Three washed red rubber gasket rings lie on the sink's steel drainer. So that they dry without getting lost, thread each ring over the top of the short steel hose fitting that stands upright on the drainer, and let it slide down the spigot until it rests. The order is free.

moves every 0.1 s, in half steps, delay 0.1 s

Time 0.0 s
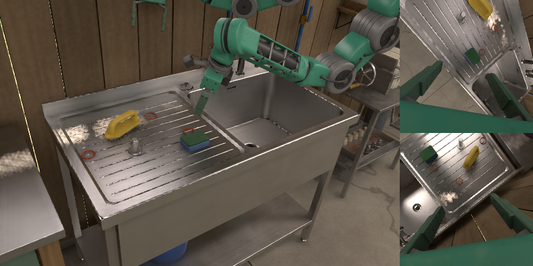C535 R454623596492591460402485484104e548596608 L508635482479591535529471591104e603612493

hold
B500500503
B501502512
B501504525
B502505538
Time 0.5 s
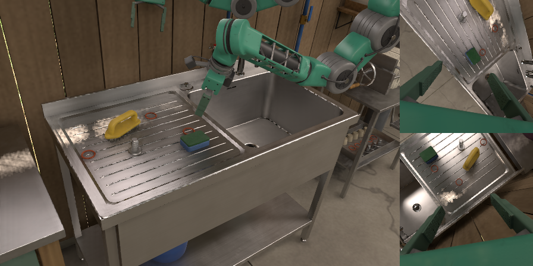C535 R453623593493591460403485482104e547596607 L510635480479591535528471592104e604612492

B503506549
B503508558
B503510566
B504510573
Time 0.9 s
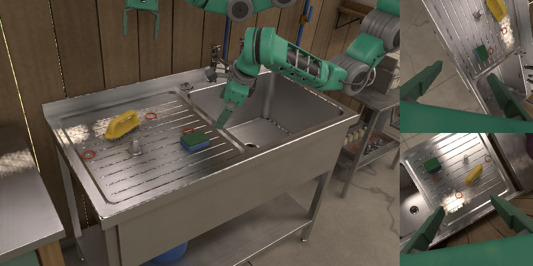C535 R450623567499591460406485468104e541596596 L523635464473591531514471595104e613612490

B504511578
B504511580
B504511580
B504511578
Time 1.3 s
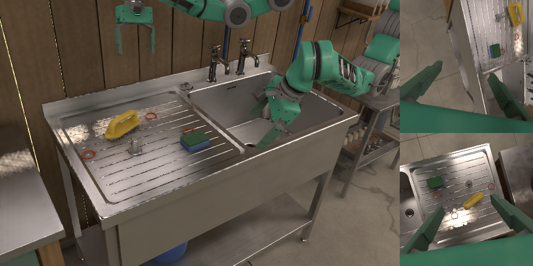C535 R453623527508591460416485448104e535596577 L547635443467591525492471595104e628612489

B504510574
B503510569
B503509562
B503507552
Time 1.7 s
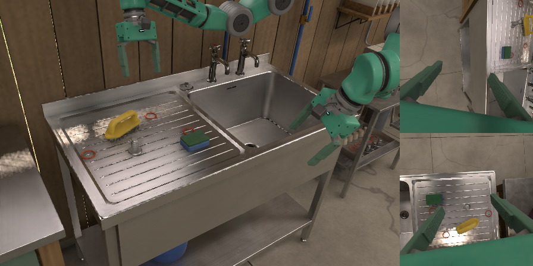C535 R463623492516592463429485431104e533596557 L573635429463591517472471592104e643612492

B502505540
B501504528
B501502516
hold
